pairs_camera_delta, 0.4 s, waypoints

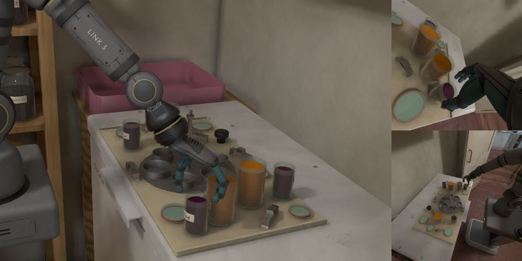R 5 113 934, -6 92 38, 97 14 -20, 59, tips 13 4 105, 18 75 106, 3 75 105. Base. Camera 562, 5 -92 -39

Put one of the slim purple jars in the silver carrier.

position x=-2 y=+30 z=+11 rotation rx=-0.1 ry=-0.3 rz=-0.6 grip=+1 thumb thumb_x=+0 thumb_y=-1 thumb_z=+0 index index_x=+0 index_y=+0 index_z=+0 middle middle_x=+0 middle_y=+0 middle_z=+0 | base forward=+0 left=-1 turn_left=+0.0
